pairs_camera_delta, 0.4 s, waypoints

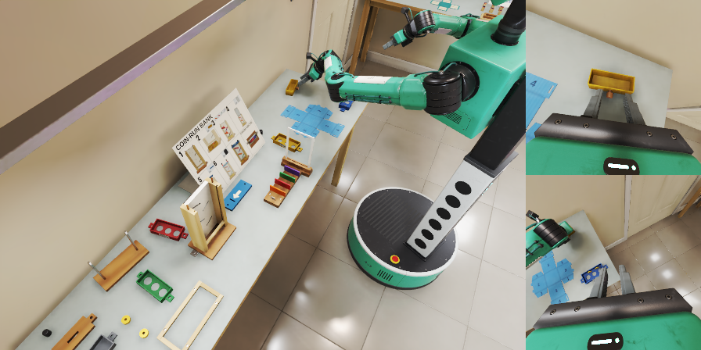R 591 -613 1575, -39 11 91, 78 -49 39, 22. L 210 -512 1801, -61 29 74, 33 -76 57, 40. Base. Camera 1936, -1 -63 -78

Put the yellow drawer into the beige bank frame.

R: position x=+1 y=+1 z=-2 | L: position x=-11 y=+32 z=+40 rotation rx=-1.9 ry=+0.5 rz=+0.1 | base forward=+0 left=+0 turn_left=+0.0
